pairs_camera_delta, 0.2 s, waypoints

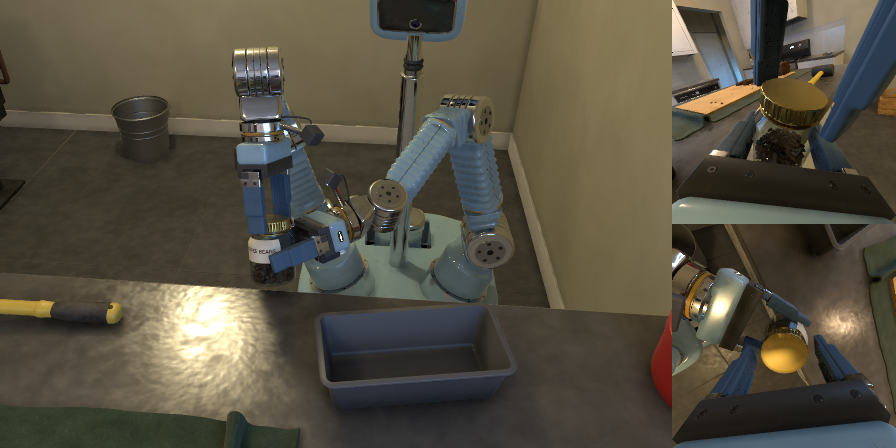R -103 -8 958, 5 97 25, -33 25 -91, 80. L -107 50 969, -85 36 -38, -46 -18 87, 72. Camera 1585, 0 -81 -59

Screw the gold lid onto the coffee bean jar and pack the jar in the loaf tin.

R: position x=+1 y=+1 z=+0 rotation rx=-0.2 ry=+0.7 rz=-0.5 | L: position x=+0 y=+0 z=-1 rotation rx=-0.1 ry=+0.0 rz=+0.0 grip=-14
